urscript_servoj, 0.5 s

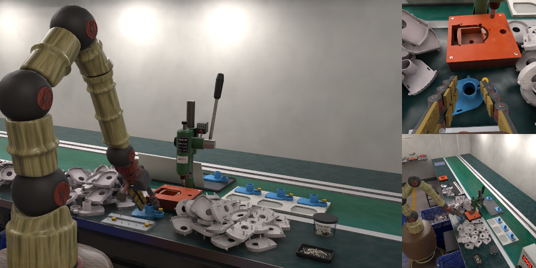R joints -4 -10 49 116 1 -15 0, 554 34 46, 64 4 -77, 5 -100 0, 44. Torso joints 69. Base. Camera -725 -763 596, 89 42 -20, 43 -90 3
servoj([-0.0662, -0.1744, 0.8485, 2.0321, 0.0222, -0.2579, -0.0082])
rq_move(169)
set_torso([0.069])
set_base([0.000, 0.000, 0.0000])

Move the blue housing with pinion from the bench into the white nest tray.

servoj([-0.0657, -0.1732, 0.8480, 2.0310, 0.0239, -0.2562, -0.0108])
rq_move(223)
set_base([0.000, 0.000, 0.0003])
